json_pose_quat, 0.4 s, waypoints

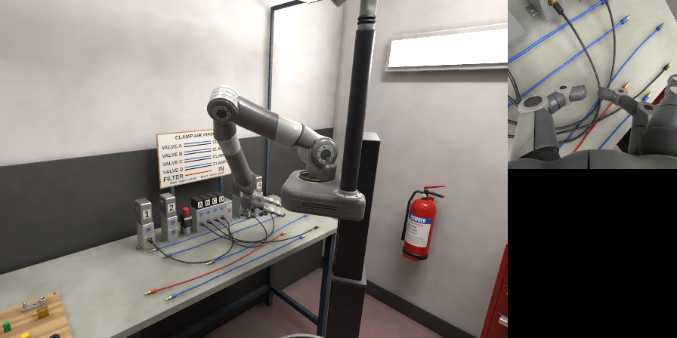R 345 -192 101, -7 -54 -84, -94 -25 24, 17, tips 0 -21 158, 30 125 157, 0 19 160, -30 125 157. Base. Camera -36 1106 720, 29 -92 -27, -95 -30 2
{"arm": {"position": [0.345, -0.192, 0.101], "rotation": [0.248, 0.779, -0.561, 0.133], "gripper": 0.017, "thumb": [0.000, -0.021, 0.158], "index": [0.030, 0.125, 0.157], "middle": [0.000, 0.019, 0.160], "ring": [-0.030, 0.125, 0.157]}, "base": [0.000, 0.000, 0.000]}

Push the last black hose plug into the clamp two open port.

{"arm": {"position": [0.230, -0.285, 0.097], "rotation": [0.242, 0.647, -0.717, 0.090], "index": [0.030, 0.125, 0.156], "ring": [-0.030, 0.124, 0.157]}}
